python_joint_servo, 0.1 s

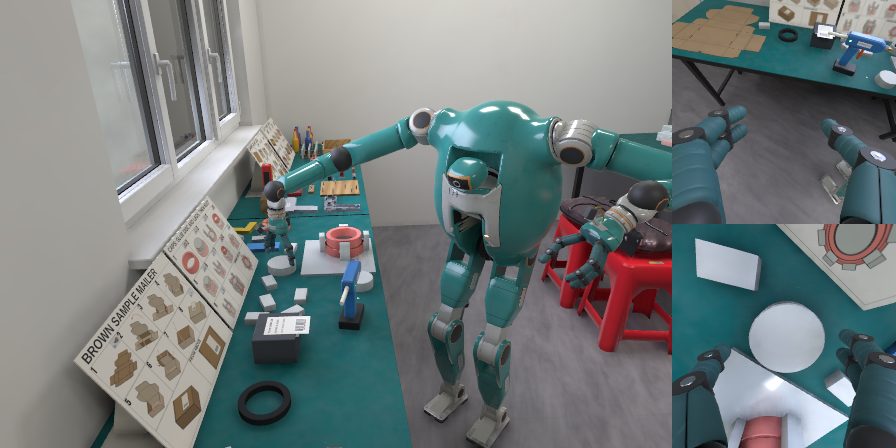R joints 46 60 -35 60 70 -81 97, 501 -505 61, 1 0 -100, -9 -100 0, 120, tips 0 -69 145, 12 68 146, -12 68 147. L joints -20 73 28 126 94 -48 72, 389 365 269, 63 -45 -63, -58 -81 1, 83, tips 0 51 146, 12 -49 147, -12 -49 147. Torso joints 480. Base. Camera 1341 643 761, -64 -66 -39, -70 71 -4
right.servo_j([0.808, 1.053, -0.607, 1.047, 1.227, -1.421, 1.689])
right.gripper.move(0.120)
right.move_thumb(0.000, -0.069, 0.145)
right.move_index(0.012, 0.068, 0.146)
right.move_middle(-0.012, 0.068, 0.147)
left.servo_j([-0.348, 1.275, 0.495, 2.202, 1.634, -0.843, 1.253])
left.gripper.move(0.083)
left.move_thumb(0.000, 0.051, 0.146)
left.move_index(0.012, -0.049, 0.147)
left.move_middle(-0.012, -0.049, 0.147)
torso.move(0.480)
base.move(0.000, 0.000, 0.000)

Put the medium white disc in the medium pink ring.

right.servo_j([0.794, 1.032, -0.611, 1.012, 1.216, -1.388, 1.668])
right.gripper.move(0.119)
right.move_middle(-0.012, 0.067, 0.147)
left.move_thumb(0.000, 0.050, 0.146)
left.move_index(0.012, -0.050, 0.147)
left.move_middle(-0.012, -0.050, 0.147)
